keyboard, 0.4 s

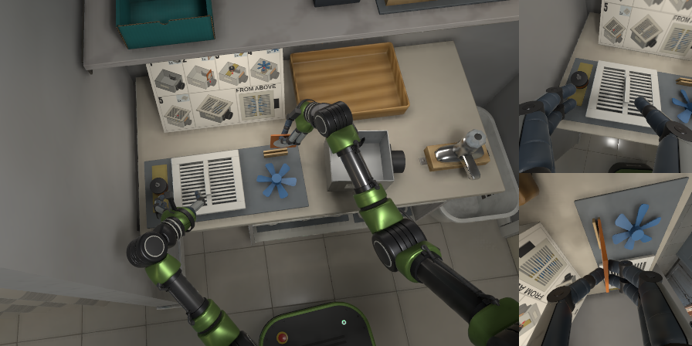R 64 1122 523, -46 88 -9, 7 -6 -100, 0, tips 0 -8 145, 12 9 146, -12 9 146. L -238 1107 323, -15 71 69, 98 0 22, 83, tips 0 51 146, 12 -49 147, -12 -49 147. Base. Camera 2099, -1 94 34, 100 1 0

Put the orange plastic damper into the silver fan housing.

R> d62 r31 s8 e17 index 0 -1 0 middle 0 -1 0
